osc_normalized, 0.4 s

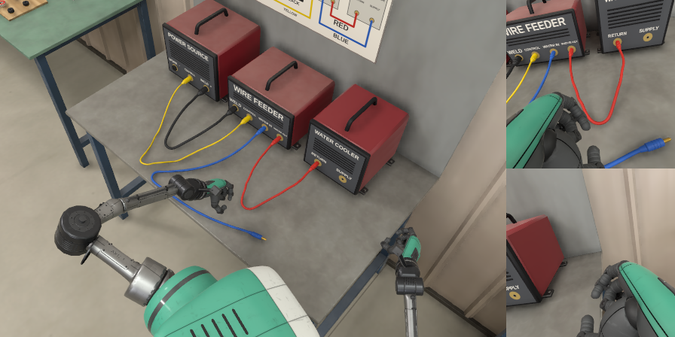R 692 -17 118, 26 77 -58, 97 -21 15, 14, tips 17 27 106, 17 67 108, 6 44 74, -10 40 66, -22 40 59. L 416 424 107, 13 -40 -91, -93 -36 2, 12, tips 17 -28 106, 18 -66 108, 7 -44 74, -10 -41 66, -22 -39 59. Base. Camera -147 -213 1398, 45 42 -79, 70 -71 2

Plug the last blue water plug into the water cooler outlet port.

[0.000, 0.000, 0.000, 0.000, 0.000, 0.000, 0.71, 0.000, 0.000, 0.000, 0.000, 0.000, 0.000, 0.000, 0.000, 0.000, 0.000, 0.000, 0.000, 0.000, 0.000, 0.000, 0.000, 0.000, 0.000, 0.000, 0.000, 0.000, 0.74, 0.000, 0.000, 0.000, 0.000, 0.000, 0.000, 0.000, 0.000, 0.000, 0.000, 0.000, 0.000, 0.000, 0.000, 0.000, 0.002, -0.263, -0.015]
